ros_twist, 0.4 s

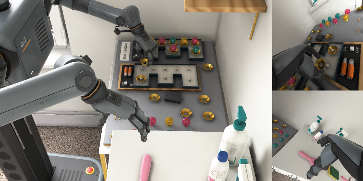R 450 -241 1162, -1 -1 -100, 100 1 -1, 96, tips 17 -13 122, 29 106 123, 6 107 125, -18 107 121. L 423 380 857, 0 0 -100, -83 55 0, 26, tips 17 -17 124, 26 -74 125, 6 -44 73, -13 -40 65. Camera 586 -766 1850, -13 68 -72, 99 15 -3

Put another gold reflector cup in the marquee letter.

right_twist: {linear: {x: 0.000, y: 0.000, z: 0.000}, angular: {x: 0.00, y: 0.00, z: 0.00}}
right_gripper: {position: 0.096}
right_thumb: {thumb_x: 0.000, thumb_y: 0.000, thumb_z: 0.000}
right_index: {index_x: 0.000, index_y: 0.000, index_z: 0.000}
right_middle: {middle_x: 0.000, middle_y: 0.000, middle_z: 0.000}
right_ring: {ring_x: 0.000, ring_y: 0.000, ring_z: 0.000}
left_twist: {linear: {x: -0.019, y: -0.020, z: -0.013}, angular: {x: 0.00, y: 0.00, z: 0.00}}
left_gripper: {position: 0.023}
left_thumb: {thumb_x: 0.000, thumb_y: 0.000, thumb_z: 0.000}
left_index: {index_x: 0.000, index_y: 0.000, index_z: 0.000}
left_middle: {middle_x: 0.000, middle_y: 0.000, middle_z: 0.000}
left_ring: {ring_x: 0.000, ring_y: 0.000, ring_z: 0.000}
